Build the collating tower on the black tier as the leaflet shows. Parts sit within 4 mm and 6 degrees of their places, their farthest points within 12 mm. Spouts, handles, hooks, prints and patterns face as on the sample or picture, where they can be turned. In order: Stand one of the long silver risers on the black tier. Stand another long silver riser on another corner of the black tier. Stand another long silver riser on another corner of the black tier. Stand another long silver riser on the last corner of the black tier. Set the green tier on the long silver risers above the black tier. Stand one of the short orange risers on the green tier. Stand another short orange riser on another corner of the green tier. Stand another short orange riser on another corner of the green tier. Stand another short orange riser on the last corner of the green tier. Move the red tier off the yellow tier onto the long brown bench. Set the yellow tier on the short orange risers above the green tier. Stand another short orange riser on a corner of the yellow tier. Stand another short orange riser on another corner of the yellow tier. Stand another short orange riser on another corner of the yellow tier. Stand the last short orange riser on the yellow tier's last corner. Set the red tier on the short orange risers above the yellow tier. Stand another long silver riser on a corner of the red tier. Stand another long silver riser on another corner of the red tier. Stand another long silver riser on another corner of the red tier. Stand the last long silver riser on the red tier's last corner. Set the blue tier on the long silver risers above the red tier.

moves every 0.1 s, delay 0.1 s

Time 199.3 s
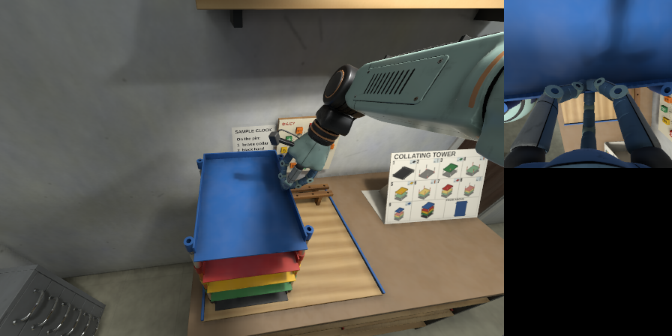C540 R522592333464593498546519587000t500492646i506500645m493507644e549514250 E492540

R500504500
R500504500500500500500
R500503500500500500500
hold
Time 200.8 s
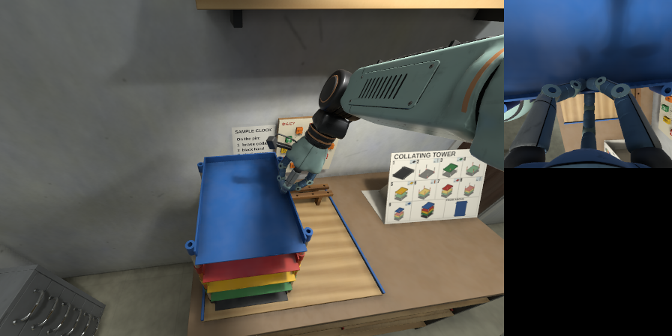C540 R522594333467594498546518587009t500487646i510502645m489509644e549514250 E492540

Rt500475500i529521500m474513502
Rt500482500i519514500m483508501
Ri509506500m493503501
Ri501500500
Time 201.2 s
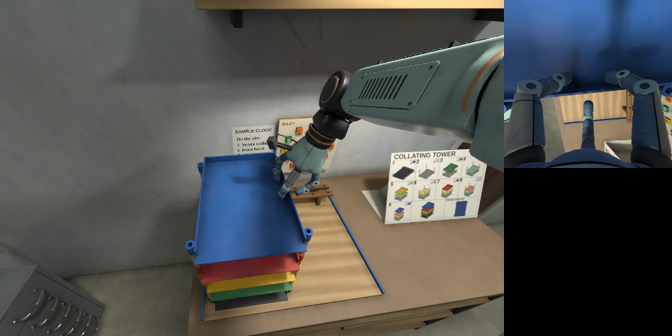C540 R522594333466594498546518587061t500463646i534519646m467519647e549514250 E492540

Rt500499500
R500499500
hold
R500499500
R500495500
R500487500
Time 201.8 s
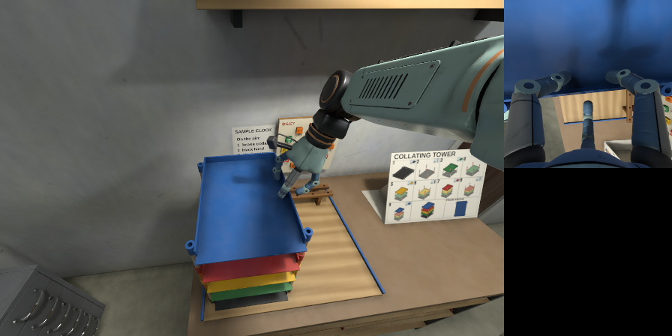C540 R522594333466594498546518587061t500462647i534519646m467519647e549514250 E492540

R502478499
R505468498
R514467495
R528476489
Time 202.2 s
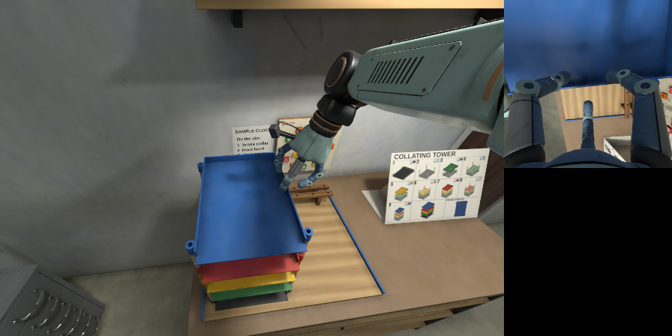C540 R524583332466594499546518587061t500462647i534519646m467519647e549513246 E492540

R539488485
R544493482
R545496482
R544497483
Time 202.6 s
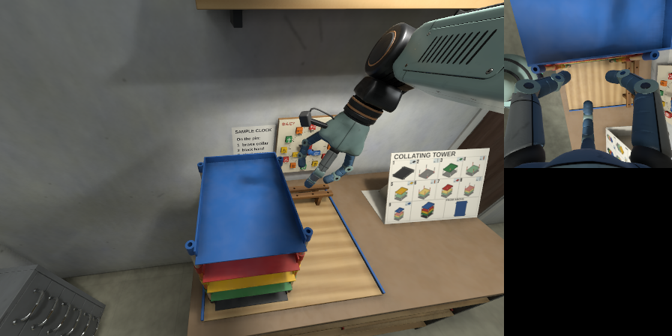C540 R540577326466594499546518587061t500462647i534519646m467519647e549512240 E492540

R540498485
R530499488
R519500493
R508500497
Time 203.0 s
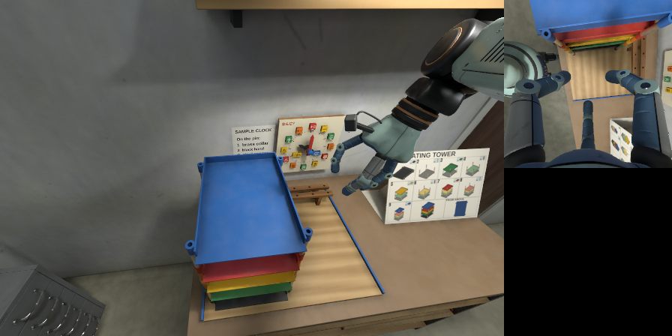C540 R555576320466594499546518587061t500462647i534519646m467519647e547512239 E492540

hold
R500500500500500499500
hold
hold
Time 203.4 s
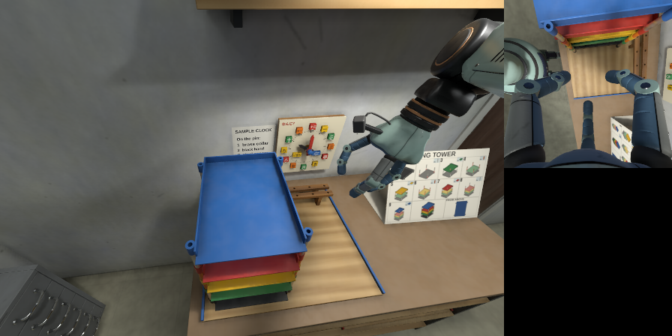C540 R556576319467594499547518587061t500462647i534519646m467519647e547512239 E492540

hold
hold
hold
hold
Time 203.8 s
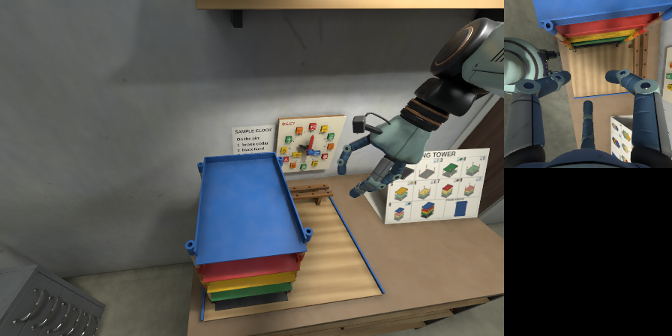C540 R556576319467594499547518587061t500462647i534519646m467519647e547512239 E492540

hold
hold
hold
hold
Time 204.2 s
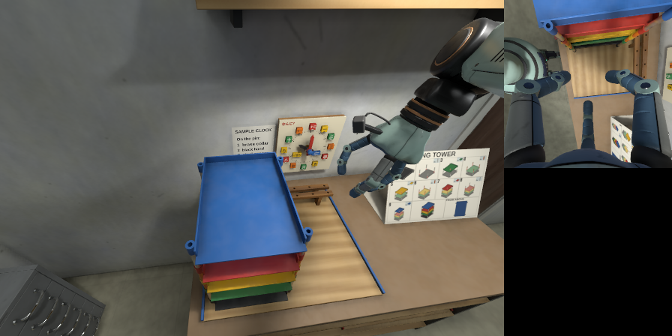C540 R556576319467594499547518587061t500462647i534519646m467519647e547512239 E492540

done
